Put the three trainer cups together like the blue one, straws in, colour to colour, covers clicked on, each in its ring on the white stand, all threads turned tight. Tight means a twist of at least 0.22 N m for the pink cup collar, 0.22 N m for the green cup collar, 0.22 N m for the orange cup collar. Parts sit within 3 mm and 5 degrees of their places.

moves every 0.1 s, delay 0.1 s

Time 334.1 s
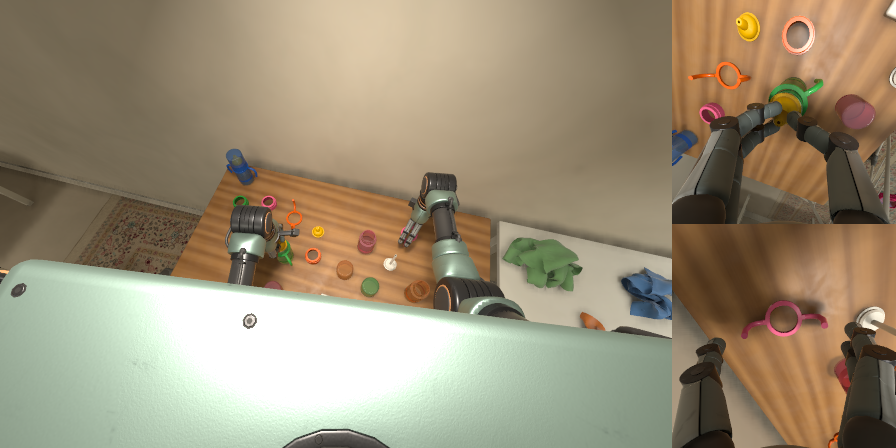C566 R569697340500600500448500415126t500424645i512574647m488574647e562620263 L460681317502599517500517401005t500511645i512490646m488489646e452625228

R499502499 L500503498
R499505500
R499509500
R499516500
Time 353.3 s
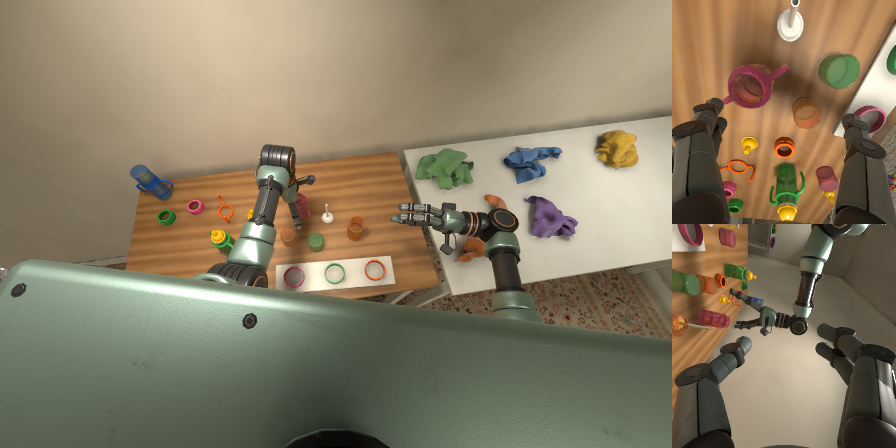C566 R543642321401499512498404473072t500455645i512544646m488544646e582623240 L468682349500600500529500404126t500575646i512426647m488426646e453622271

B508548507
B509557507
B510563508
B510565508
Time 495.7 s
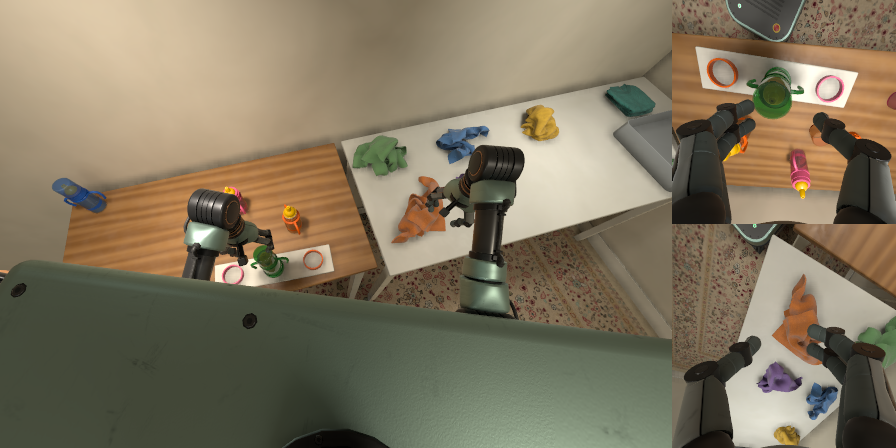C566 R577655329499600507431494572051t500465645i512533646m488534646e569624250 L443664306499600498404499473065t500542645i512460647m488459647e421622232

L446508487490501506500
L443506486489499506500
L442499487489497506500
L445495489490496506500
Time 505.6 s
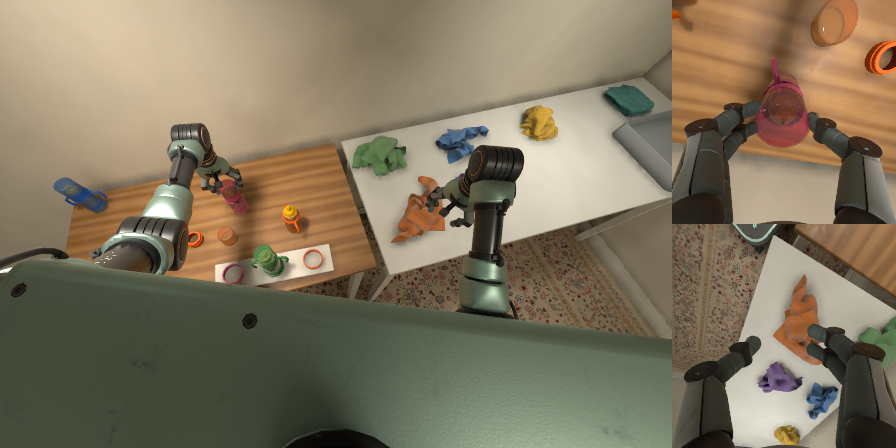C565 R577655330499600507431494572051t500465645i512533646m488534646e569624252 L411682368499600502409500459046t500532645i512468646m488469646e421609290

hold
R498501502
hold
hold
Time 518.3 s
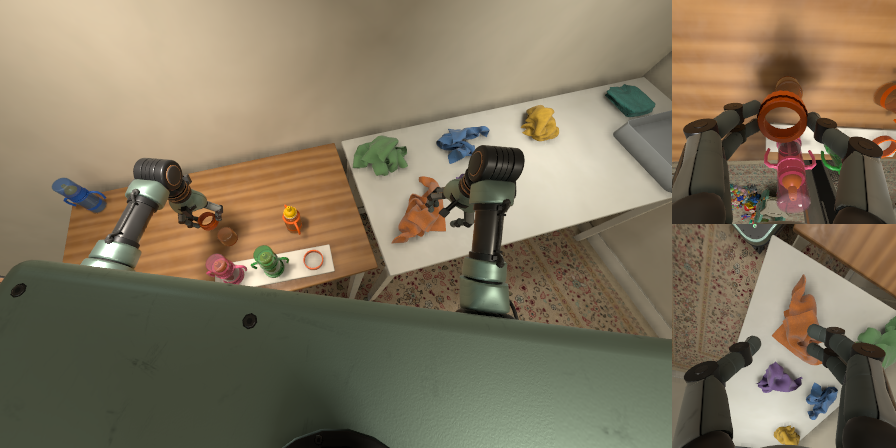C566 R577655329499600507431494572051t500465645i512533646m488534646e570624250 L406676335501600500593499537047t500532645i512467646m488468646e399611255

L514486493499458500500
L513487493499462500500
L510489493500469500500
L507492495500477500500
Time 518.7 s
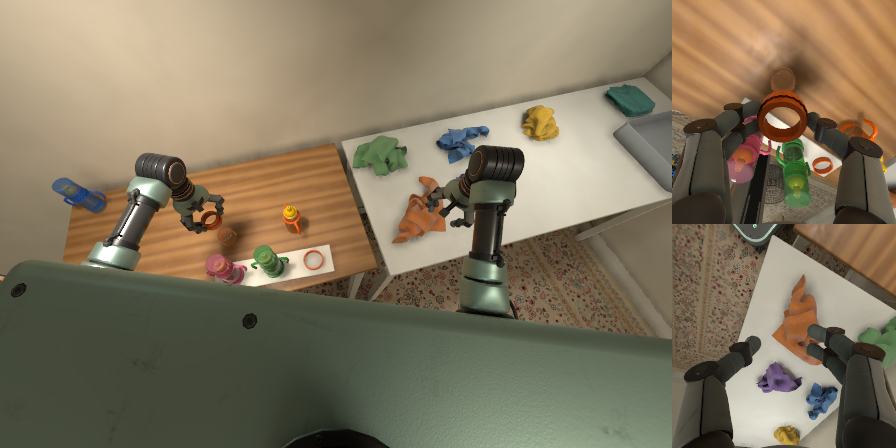C566 R577655329499600507431494572051t500465645i512533646m488534646e570624250 L410671333501600500565500576047t500532645i512467646m488468646e399611254

L505495496500485500500
L503498498500492500500
L501500499
hold
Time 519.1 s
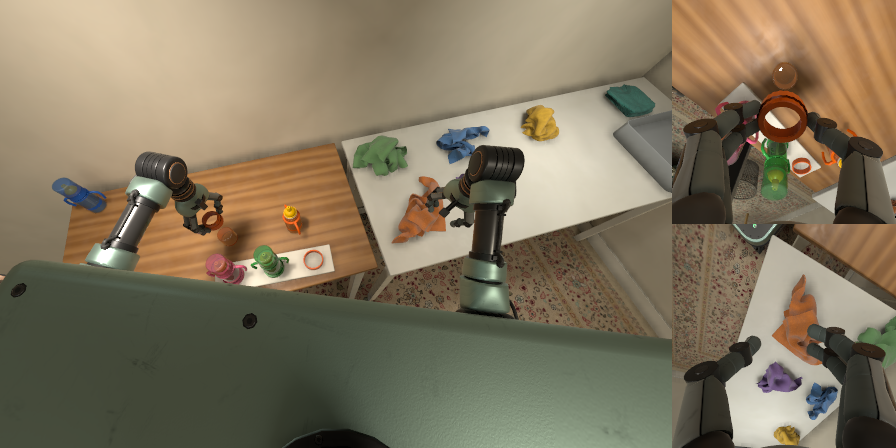C566 R577655329499600507431494572051t500465645i512533646m488534646e570624250 L412669331501600500548500588047t500532645i512467646m488468646e398611253

hold
B500500499
B500496490
B499490474
B498484457
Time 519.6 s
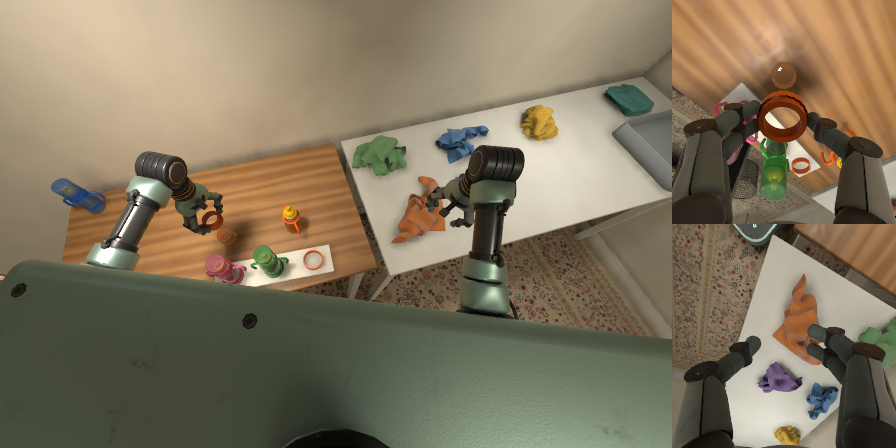C566 R578654329499600507431495572051t500465645i512534646m488534646e572624249 L413669331501600500548499587047t500532645i512467646m488468646e401611254

B496479444
B496476436
L503499498500500501500 B496476436
B497479441
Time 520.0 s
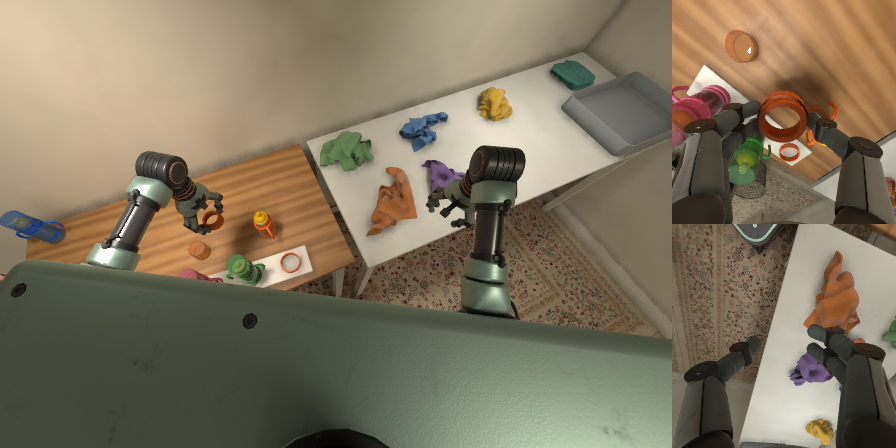C566 R578655328499600507431494572051t500465645i512534646m488534646e572624247 L412669331501600500549500587047t500532645i512467646m488468646e400611255

B497483453
B498489469
B499495486
hold
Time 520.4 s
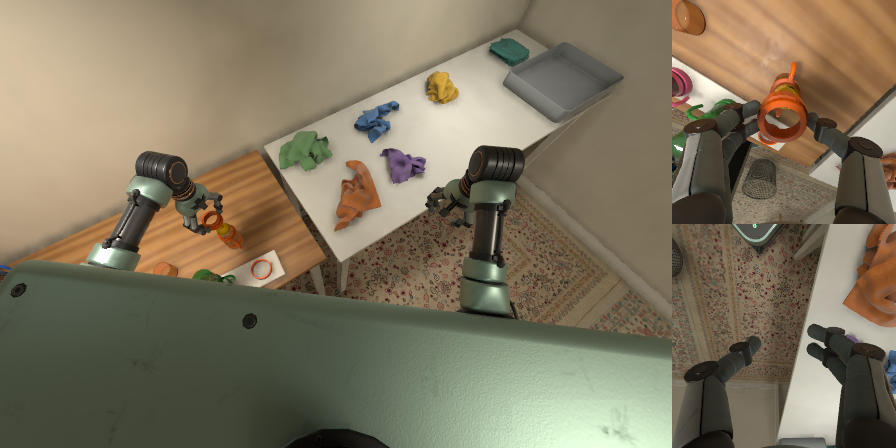C566 R577655329498600507431494572051t500465645i512534646m488534646e569624250 L411668331500600500549500587047t500532645i512468646m488468646e397611253

hold
hold
hold
hold
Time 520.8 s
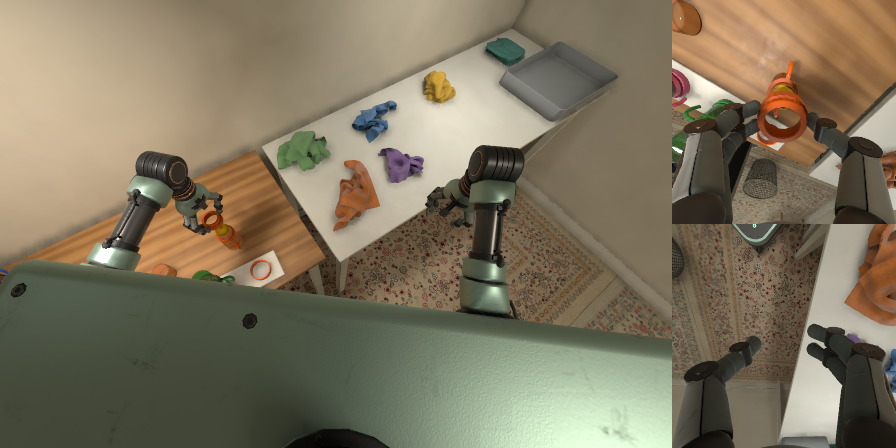C566 R578655329499600507431494572051t500465645i512534646m488534646e571624250 L412669331500600500549500587047t500532645i512467646m488468646e399611253

hold
hold
hold
hold
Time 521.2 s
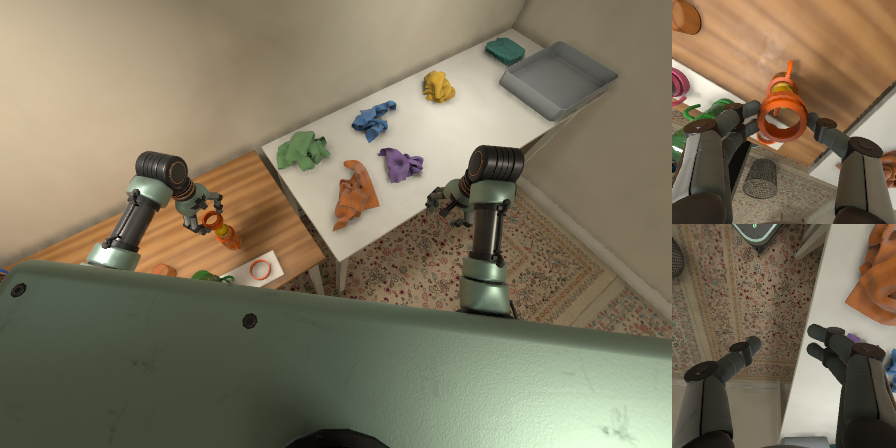C566 R577655329499600507431494572051t500465645i512534646m488534646e569624250 L412669332500600500549500587047t500532645i512467646m488468646e398611253

L500503499
L501505499
L501507499
L501507499500501500500
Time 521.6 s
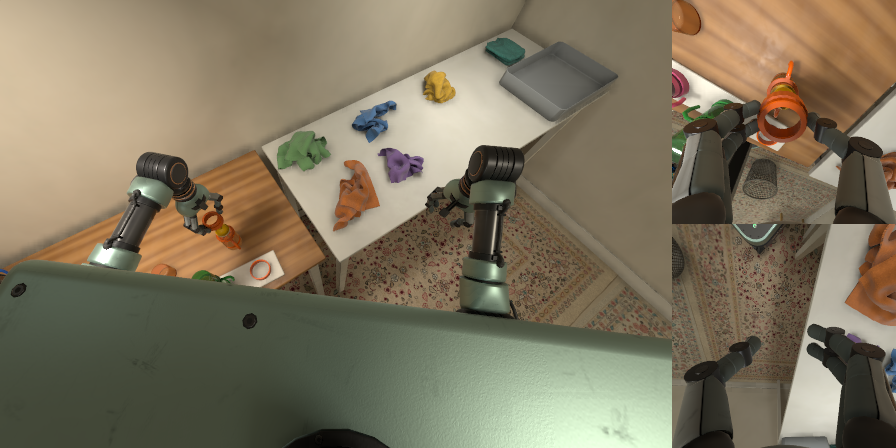C566 R577655329499600507431494572051t500465645i512534646m488534646e570624250 L412670331500600500549500587047t500532645i512467646m488468646e399612253

L501505500
hold
L500501499
hold
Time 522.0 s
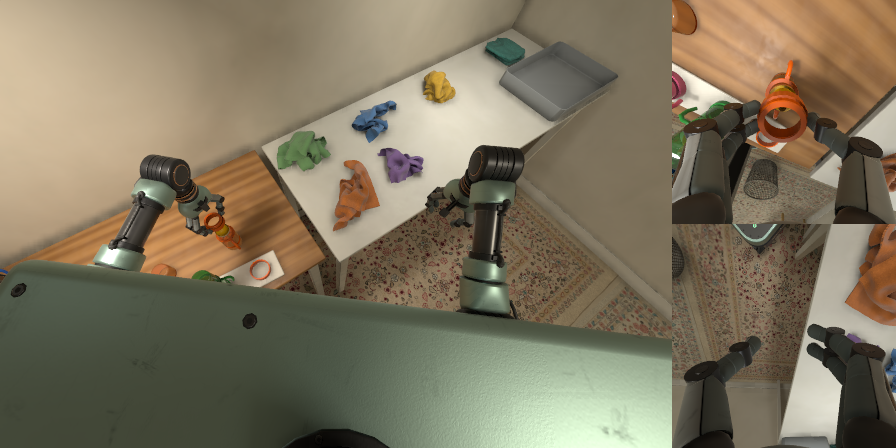C566 R577655329499600507431494572051t500465645i512534646m488534646e570624250 L412672332500600500549500587047t500532645i512467646m488468646e400612253

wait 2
L500504499499500500500
L499508500496500499500
L499516503490500498500
L499521505485500497500
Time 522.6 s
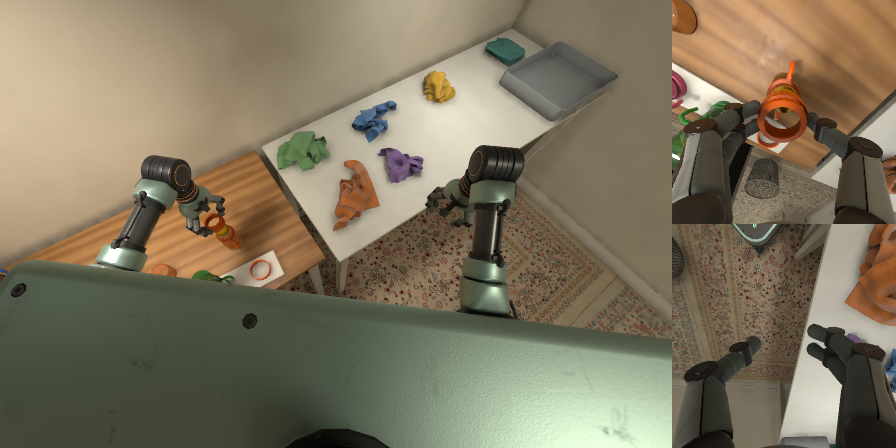C566 R577655329499600507431494572051t500465645i512534646m488534646e570624250 L411674332501600495549503587047t500532645i512467646m488468646e404614257

L500520505484500497500
L500514504487500498500
L501508501493500499500
L501502499498500500500
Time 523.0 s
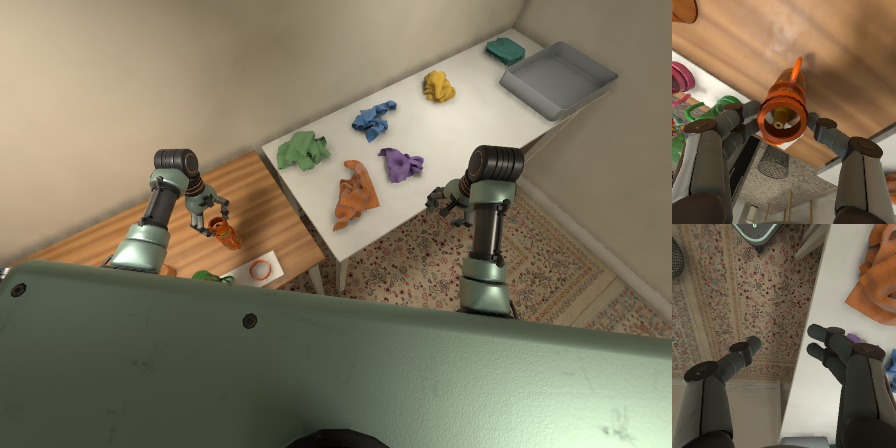C566 R577655329499600507431494572051t500465645i512534646m488534646e570624250 L411681333505597476550518585047t500532645i512468646m488468646e411615268

L500500497
L500500498
hold
L501502500
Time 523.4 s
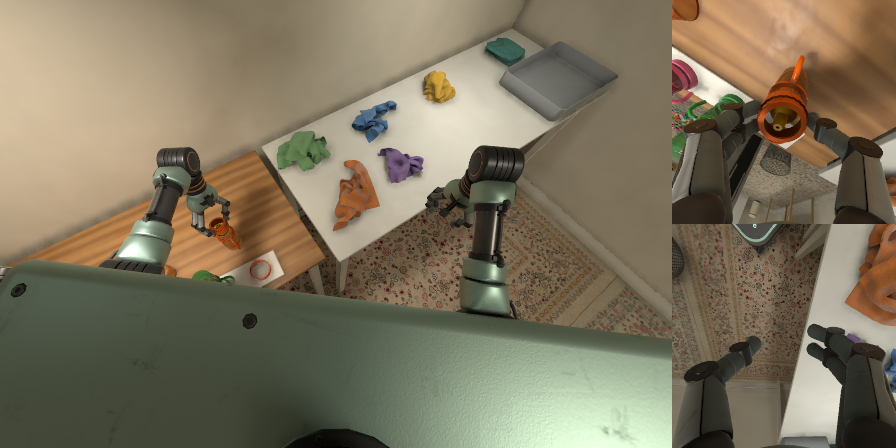C566 R577655329499600507431494572051t500465645i512534646m488534646e570624250 L411681333505596474550520584047t500532645i512468646m488468646e412615270

L501503500
L500504499
L500505498
L500506498
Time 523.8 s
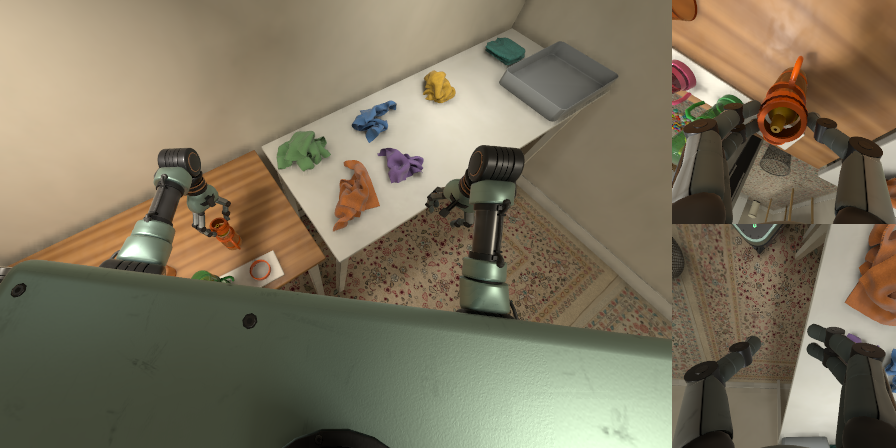C566 R577655328499600507431494572051t500465645i512534646m488534646e570624250 L411683333505596474550520584047t500532645i512468646m488468646e412615269

L501506498
L501503498
L501502496501500500500
L501502495505500501500
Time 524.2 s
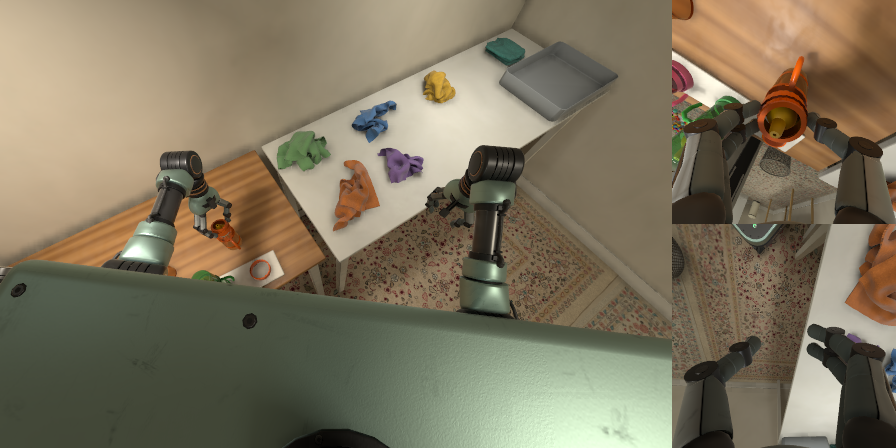C566 R577655328499600507431494572051t500465645i512534646m488534646e570624250 L411684333505596474550520585047t500532645i512468646m488468646e412616269

L501502495510500502500
L501502496511500502500
L501503497508500501500
L500503498505500501500
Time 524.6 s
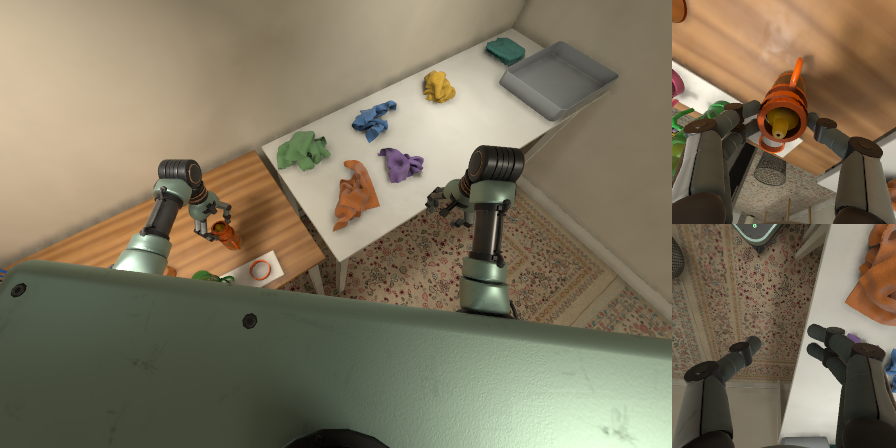C566 R577655329499600507431494572051t500465645i512534646m488534646e570624250 L412685332503599486549510586047t500532645i512468646m488468646e409617260

L500504499505500501500
L501505499507500501500
L501506498509500501500
L500504497507500501500
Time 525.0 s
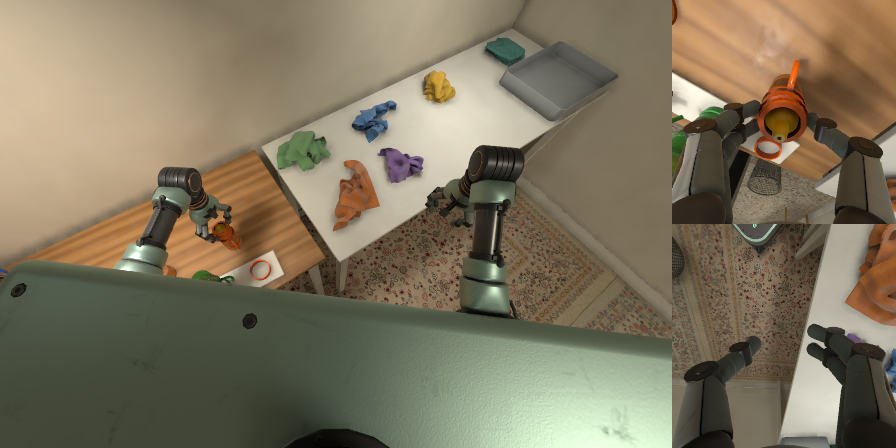C566 R577655329499600507431494572051t500465645i512534646m488534646e570624250 L412687331502600494549505587047t500532645i512468646m488468646e408617256

hold
hold
hold
hold
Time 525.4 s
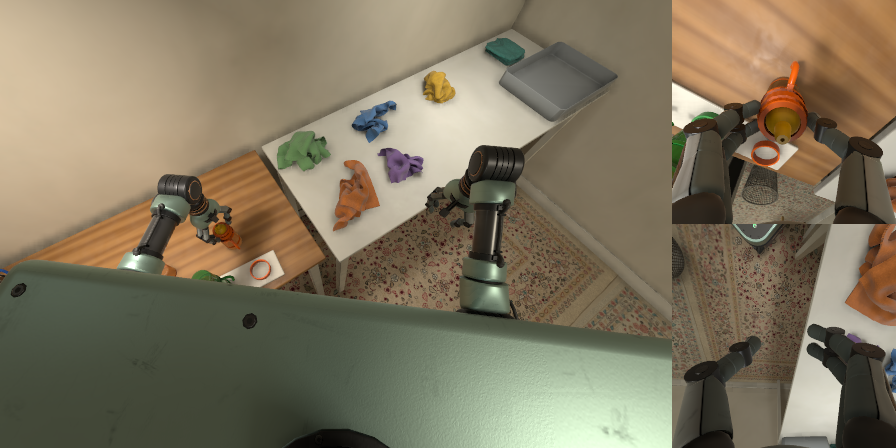C566 R577655329499600507431494572051t500465645i512534646m488534646e570624250 L412688331501600500549500587047t500532645i512467646m488468646e407617253

hold
L501500499
L501501499
L500503499
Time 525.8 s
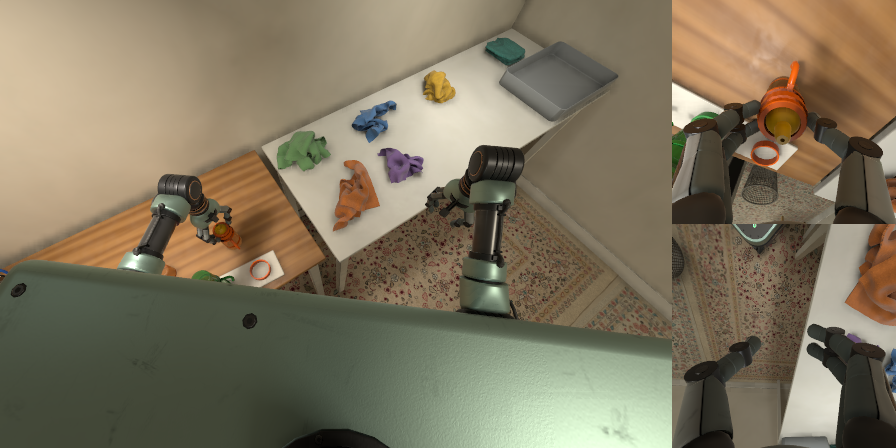C566 R577655329499600507431494572051t500465645i512534646m488534646e570624250 L412688331501600500549500587047t500532645i512467646m488468646e407617253

L500505498500507500500
L500506498500529500500
L500506498500549500500
L500507497500557500500
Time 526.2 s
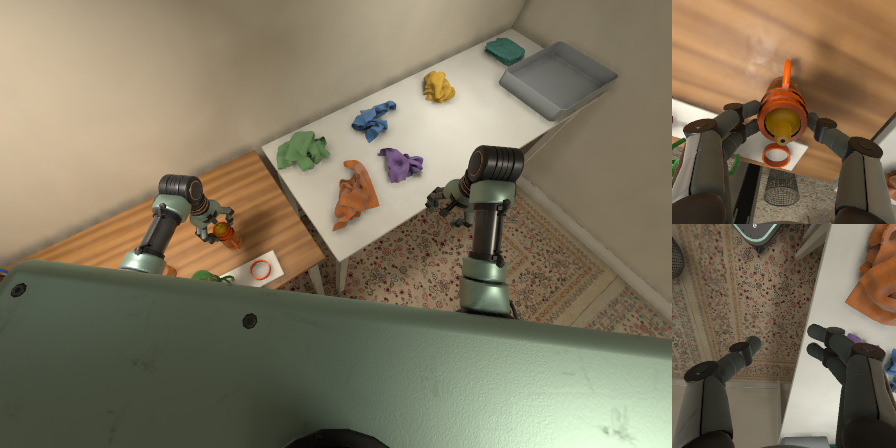C566 R577655329499600507431494572051t500465645i512534646m488534646e569624250 L411688332501600500578500563047t500532645i512468646m488468646e407617254

L500507497500559500500
L500506497500560500500
L500506497500561500500
L500507497499561500500
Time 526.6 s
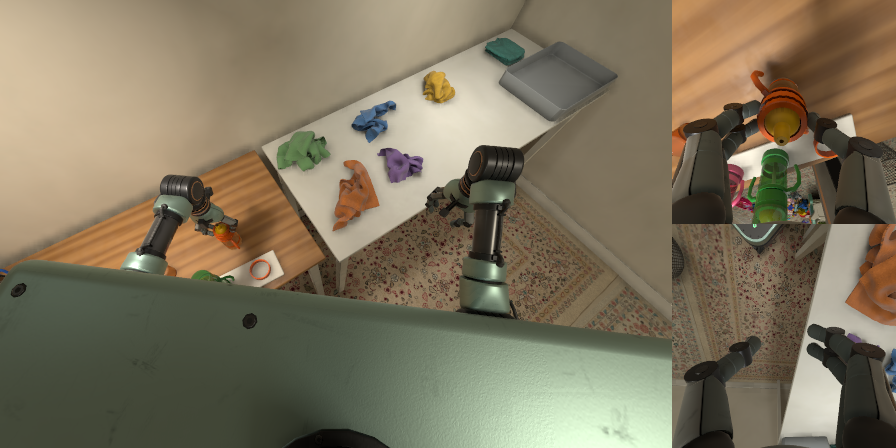C566 R577655329499600507431494572051t500465645i512534646m488534646e569624250 L412688332500600500600500492047t500532645i512468646m488468646e408617254

L500507497499560500500
L499506497500560500500
L499506497500561500500
L499507497499561500500
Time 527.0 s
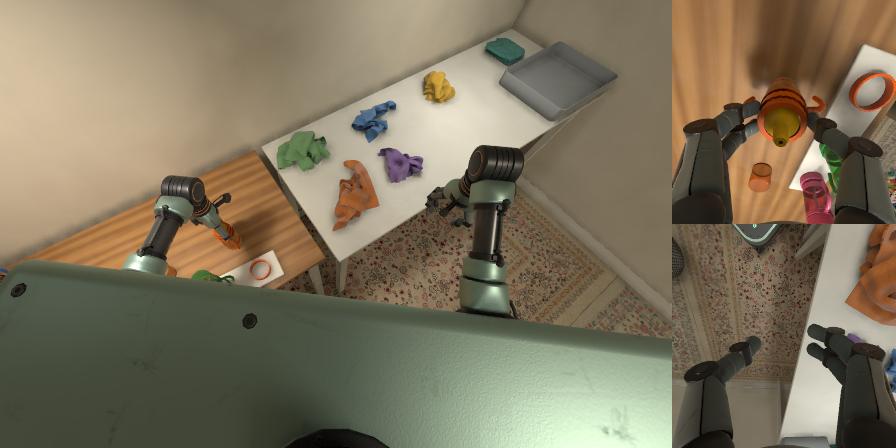C566 R577655329499600507431494572051t500465645i512534646m488534646e569624251 L412688331499600500550501413047t500532645i512468646m488468646e408617253

L499507497499561500500
L499506497499561500500
L498506497499560500500
L498507497499560500500
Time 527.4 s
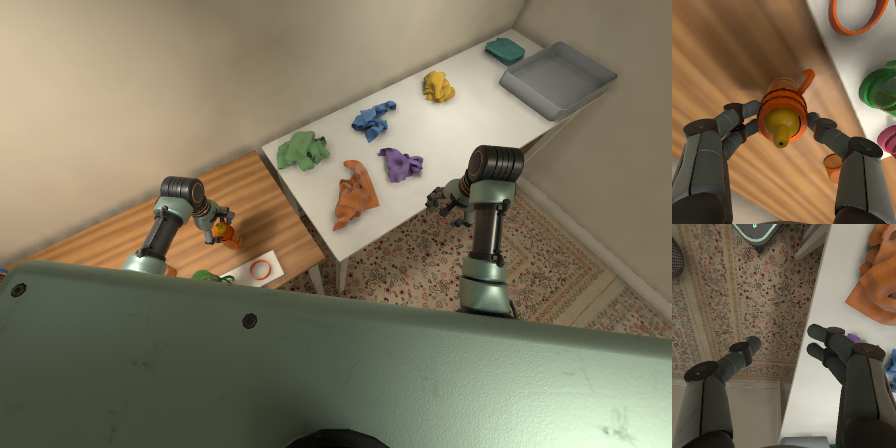C566 R577655329499600507431494572051t500465645i512534646m488534646e569624250 L411689331499600501465500406047t500532645i512468646m488468646e408617253

L499507497500560500500
L499506498500560500500
L499506498499560500500
L499507498499560500500
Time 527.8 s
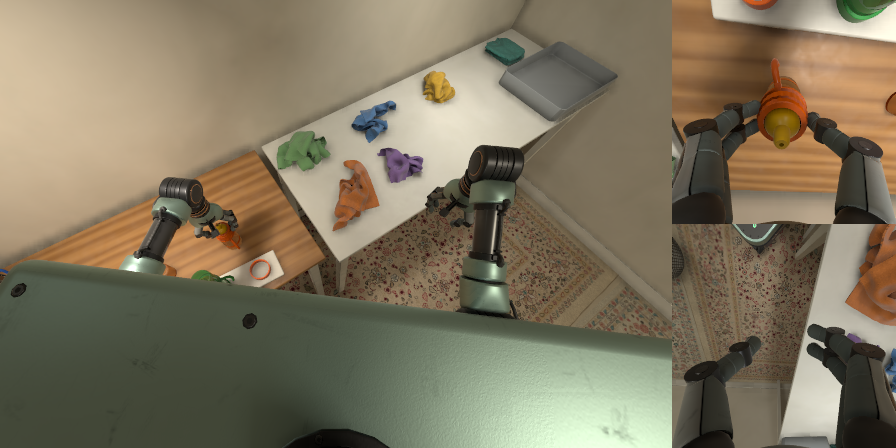C566 R577655329499600507431494572051t500465645i512534646m488534646e569624251 L411689331500600502406500467047t500532645i512468646m488468646e407617252

L499507498499560500500
L499506498499561500500
L499506498500560500500
L500507498500560500500
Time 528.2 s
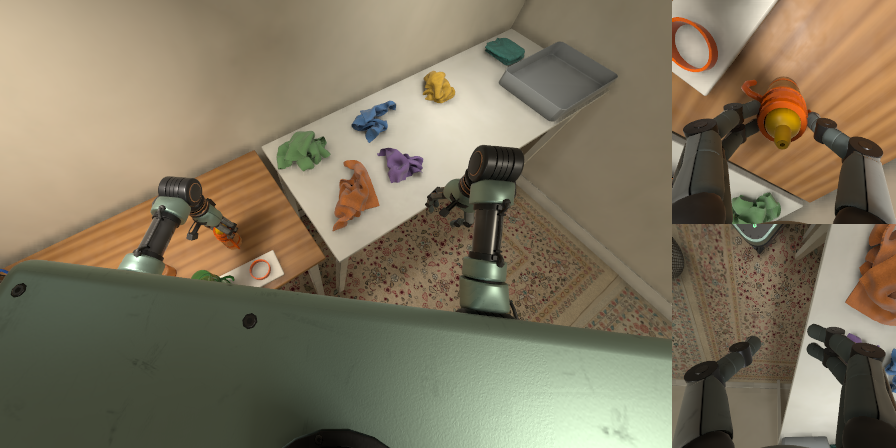C566 R577655329499600507431494572051t500465645i512534646m488534646e569624250 L411689332501600501408500540047t500532645i512468646m488468646e407617253

L500507498500561501500
L500506498500560501500
L500506498500554500500
L500506498499532500500
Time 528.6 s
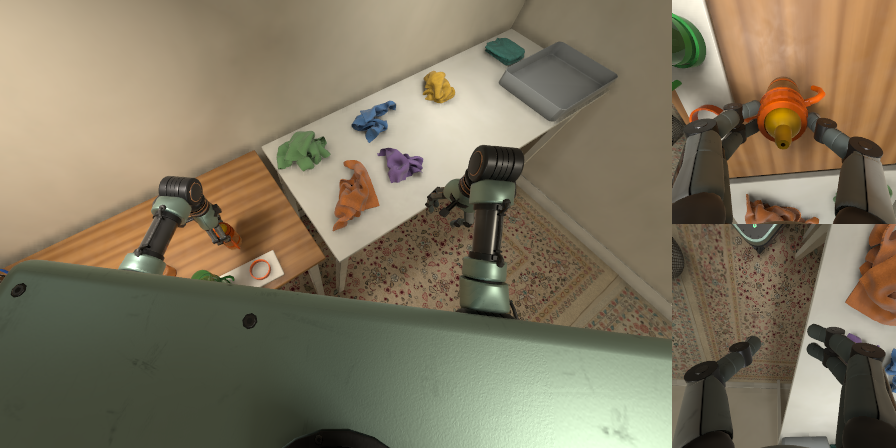C566 R577655329499600507431494572051t500465645i512534646m488534646e569624250 L411689332501600501471500596047t500532645i512468646m488468646e407617253

L499506498499511500500
L499506498500502500500
hold
hold
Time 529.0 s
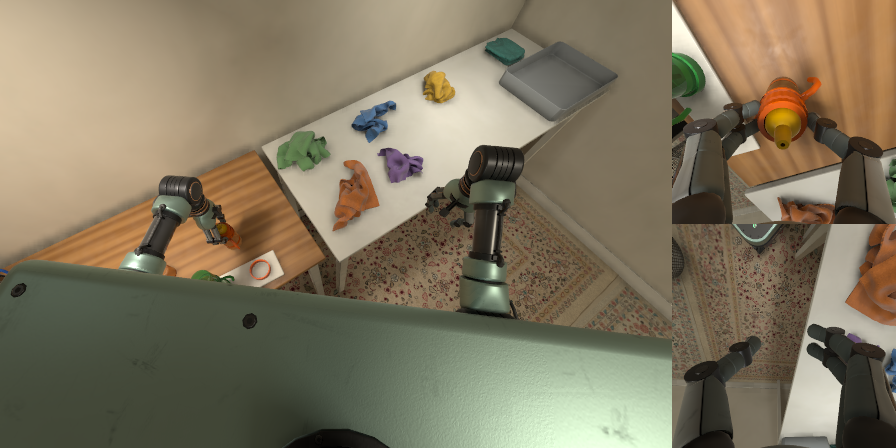C566 R577655329499600507431494572051t500465645i512534646m488534646e569624250 L411689332501600500488500599047t500532645i512468646m488468646e407617254

L500503498t500486497i500512498m500512498
L500500499t500497500i500503500m500503500
L500500499t500501500i500499500m500499500
Lt500502500i500498500m500498500
Lt500503500i500497500m500497500
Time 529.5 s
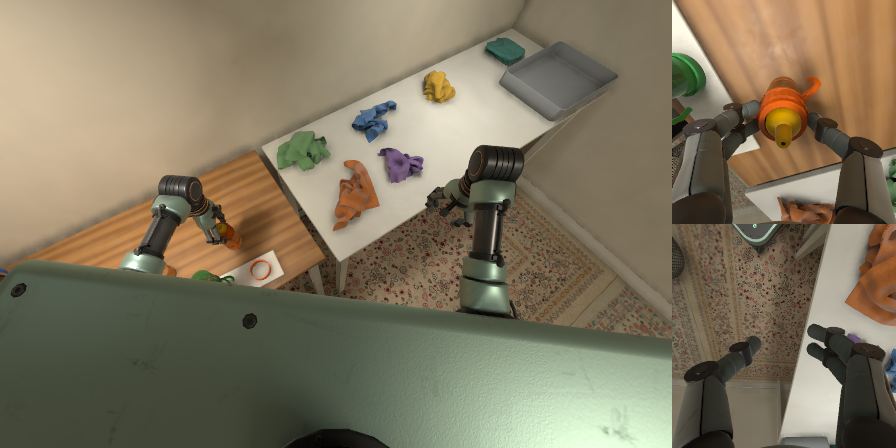C566 R577655329499600507431494572051t500465645i512534646m488534646e570624250 L412689331501600500488500599051t500534645i512466646m488466647e408617253

L500500499500496500500t500505500i500495500m500495500
L500500499500477501500t500509500i500491500m500491500
L500500499500456501500i500493500m500493500
L500501499500446501500
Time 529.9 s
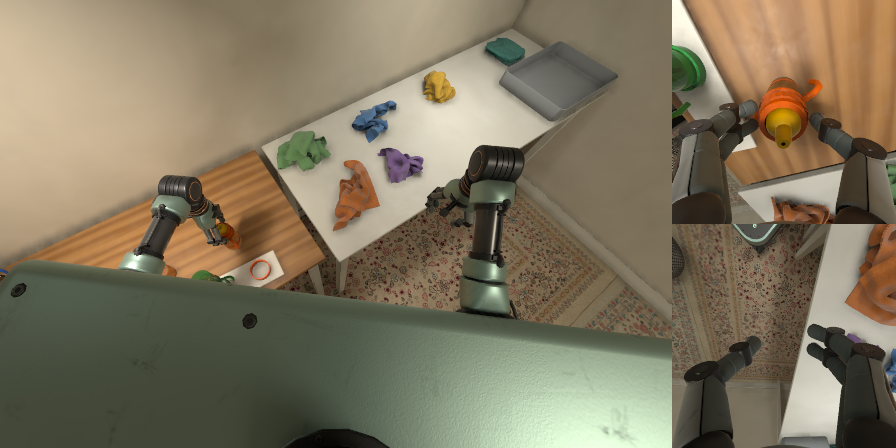C566 R577655329499600507431494572051t500465645i512534646m488534646e570624250 L411688331501600500475500597060t500539645i512462646m488462647e407617253

L500501499500443500500
L500500498500442500500
L500500498500443500500
L500501498500443500500
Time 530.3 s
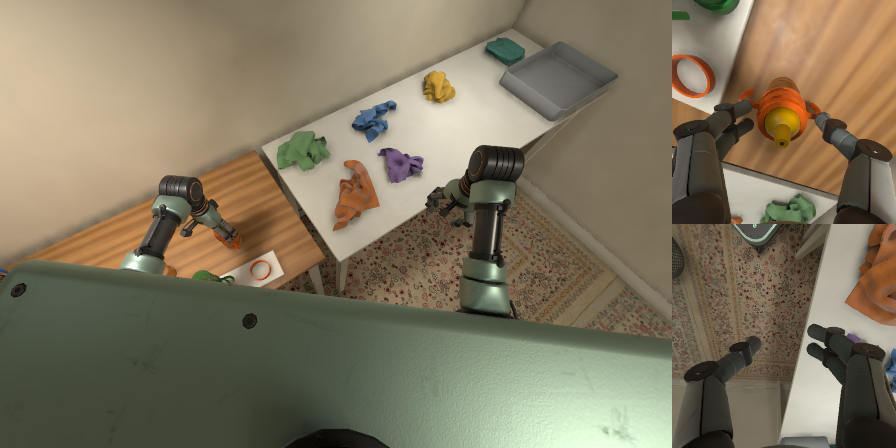C566 R577655329499600507431494572051t500465645i512534646m488534646e570624250 L411688331500600500412500547069t500544645i512457646m488458647e407617253

L501501498500443500500
L501501498500443500500
L501500499500443500500
L501501499500442500500
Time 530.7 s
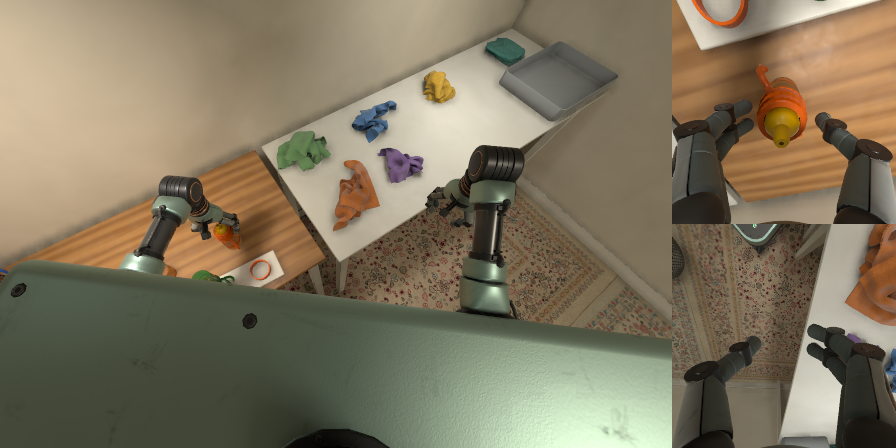C566 R577655329499600507431494572051t500465645i512534646m488534646e570624250 L411688331500600500406500467069t500544645i512457646m488458647e407617252

L501501499500443500500
L501501498500443500500
L501500498501444500500
L501500499501442500500
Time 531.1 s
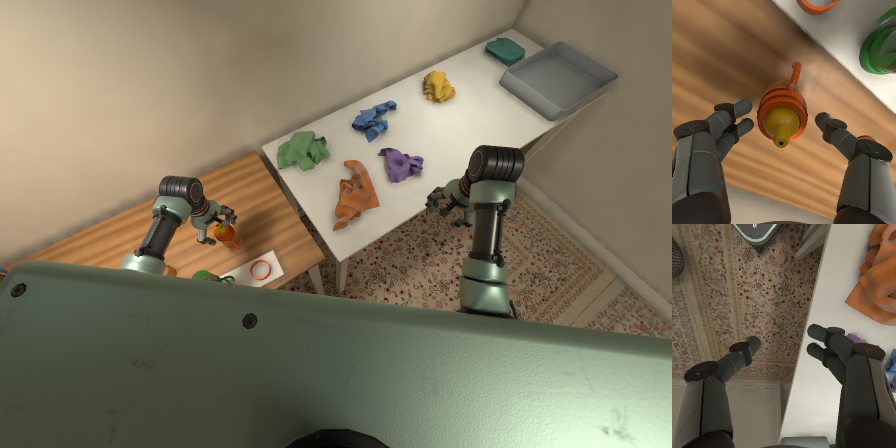C566 R577655329499600507431494572051t500465645i512534646m488534646e570624250 L412688331500600500472500404069t500544645i512457646m488458647e407617252

L501500499500442500500
L501501500500442500500
L501501500500442500500
L501501500500442500500
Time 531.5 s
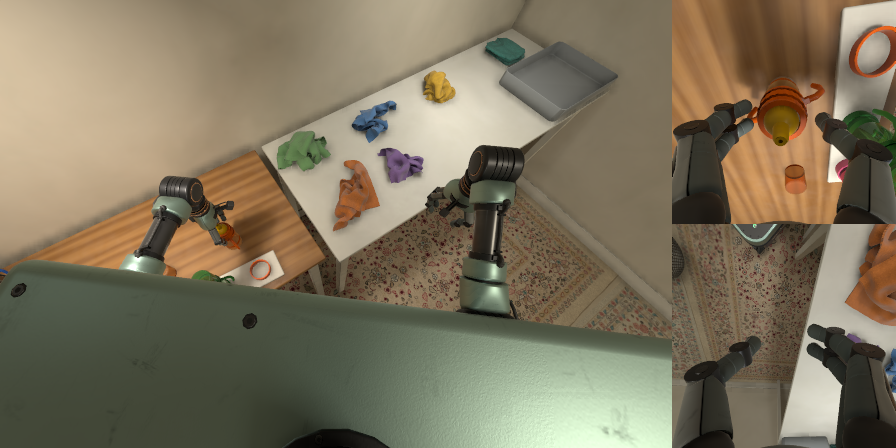C566 R577655329499600507431494572051t500465645i512534646m488534646e570624250 L412688331500600500543500410069t500544645i512457646m488458647e408617252

L501500499500442500500
L501500499500443500500
L500500499500443500500
L500501500500442500500
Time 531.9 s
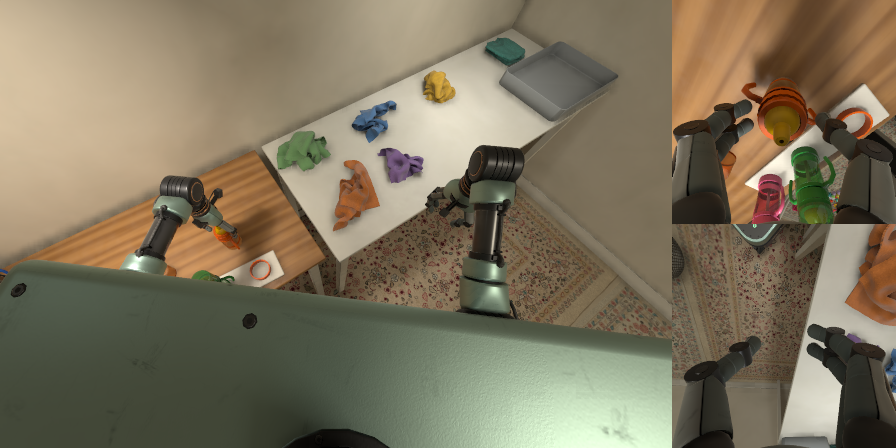C566 R577655329499600507431494572051t500465645i512534646m488534646e570624250 L412688331500600500596500472069t500544645i512457646m488458647e408617252

L500501500500447500500
L501501500501467500500
L500500500501486501500
L500500499
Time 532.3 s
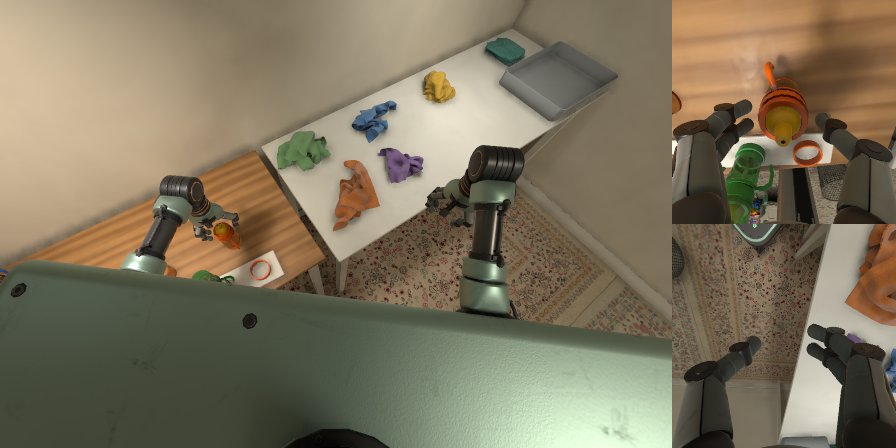C566 R577655329499600507431494572051t500465645i512534646m488534646e570624250 L412688331500600500591500541069t500544645i512457646m488458647e408617253

L501500499500500500500
Lt500495500i500504500m500504500
L500501499500501500500t500487500i500512500m500512500
L500501499500502500500i500512500m500512500
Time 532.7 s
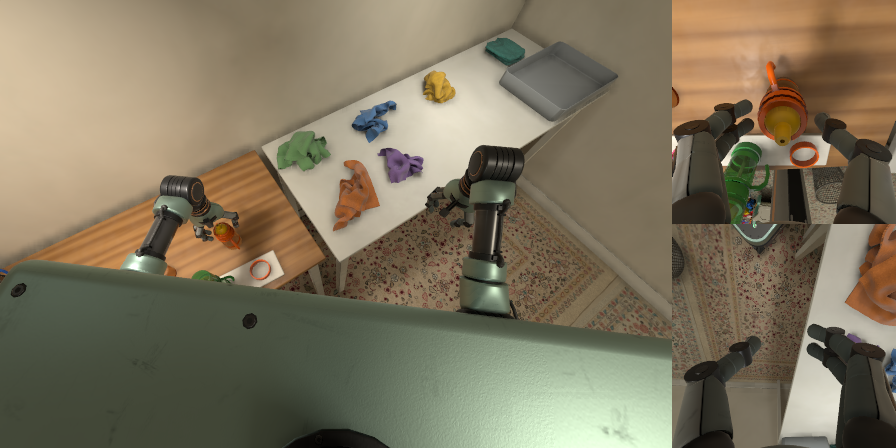C566 R577655329499600507431494572051t500465645i512534646m488534646e570624250 L412688331500600500590500543061t500539645i512461646m488461647e408617253

Lt500497500i500503500m500503500
L500501499500501500500t500491498i500507499m500507499
L500501499500501500500t500476493i500517496m500517496
L500501499500505500500t500463485i500529491m500529491
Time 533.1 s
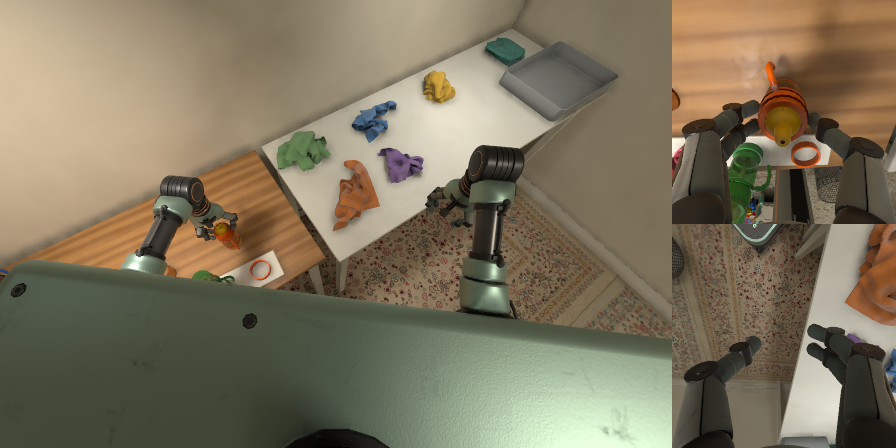C566 R577655329499600507431494572051t500465645i512534646m488534646e570624250 L412689331500600500591500541048t500532645i512467646m488467646e408617253

L501503498500522500500t500463485i500530491m500530491
L501505498500540500500t500463484i500532490m500532490
L500507497500550500500
L500509497500554500500
